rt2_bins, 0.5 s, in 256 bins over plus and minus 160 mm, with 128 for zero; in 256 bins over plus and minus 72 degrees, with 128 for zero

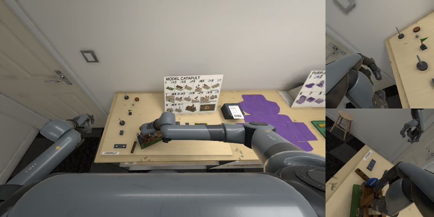R 357 91 115, -2 6 -100, 6 100 6, 7, tips 17 30 124, 25 63 125, 6 43 74, -13 40 67. L 394 421 183, 0 0 -100, -96 -26 0, 10, tips 17 -28 108, 26 -65 109, 6 -44 75, -13 -40 66. Base. Head 0 56. Camera 121 0 774, 56 0 -83, 0 -100 0

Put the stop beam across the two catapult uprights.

0 127 128 175 128 128 128 235 128 128 128 128 128 128 128 128 128 128 128 128 128 128 128 128 128 128 227 128 128 128 128 128 128 128 128 128 128 128 128 128 128 128 128 128
